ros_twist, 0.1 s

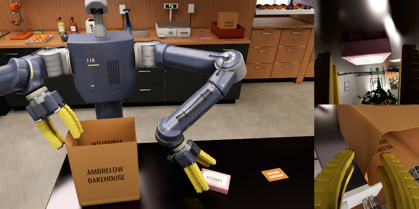R 545 -139 1186, 31 42 -85, 11 88 47, 46. L 611 327 969, 40 57 -72, -82 58 0, 110. Camera 1206 -18 1662, -84 21 -49, 24 97 0

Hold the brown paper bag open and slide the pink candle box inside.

right_twist: {linear: {x: 0.000, y: 0.000, z: 0.000}, angular: {x: 0.00, y: 0.00, z: 0.00}}
right_gripper: {position: 0.045}
left_twist: {linear: {x: 0.000, y: 0.000, z: 0.000}, angular: {x: 0.00, y: 0.00, z: 0.00}}
left_gripper: {position: 0.070}
